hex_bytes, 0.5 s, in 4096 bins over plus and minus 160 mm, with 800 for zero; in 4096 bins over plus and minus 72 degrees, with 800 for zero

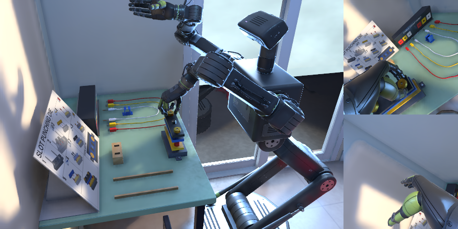R -116 251 1210, -72 -17 -67, -68 -2 73, 96, tips 15 -12 123, 21 106 124, 4 106 125, -13 107 122, -28 104 102. L -4 683 1135, 0 100 0, 99 0 10, 27, tips 15 -25 124, 24 -66 125, 6 -67 125, -10 -40 66, -22 -39 60. Camera 815, 0 52 85, 100 0 0

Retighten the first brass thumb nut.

7FF8018028008008000008008008008008008008008008008008008008008008007F68077FF7FD7FAB03E8980C7377D27F58627EA7F385E7E08017FF7F48077FA7EB
